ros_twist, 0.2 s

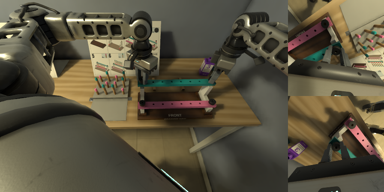R 563 15 156, 0 0 -100, -99 -12 0, 25. L 371 260 156, 0 0 -100, 5 100 0, 25. Base. Head 37 53. Camera 100 45 491, 48 37 -79, 60 -80 0

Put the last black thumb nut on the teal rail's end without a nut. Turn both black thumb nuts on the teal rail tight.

right_twist: {linear: {x: 0.000, y: 0.000, z: 0.000}, angular: {x: 0.00, y: 0.00, z: -2.01}}
right_gripper: {position: 0.000}
left_twist: {linear: {x: 0.000, y: 0.000, z: 0.000}, angular: {x: -0.03, y: -0.02, z: -2.00}}
left_gripper: {position: 0.000}
cmd_vel: {linear: {x: 0.000, y: 0.000}, angular: {z: 0.00}}
head: {pan: 0.00, tilt: 0.00}
